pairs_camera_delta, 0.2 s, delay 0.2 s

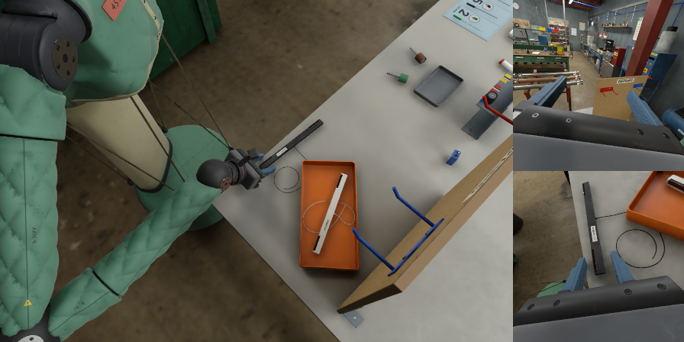R 26 -22 1065, 63 -17 76, 62 69 -36, 45. L 340 -501 460, 35 87 -34, -92 38 4, 110. Camera 981, -10 -40 -91

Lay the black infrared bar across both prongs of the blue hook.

R: position x=+0 y=+0 z=+1 rotation rx=+0.1 ry=-0.1 rz=+0.0 grip=-44 | L: position x=+1 y=+1 z=+0 rotation rx=-0.1 ry=+0.0 rz=+0.0
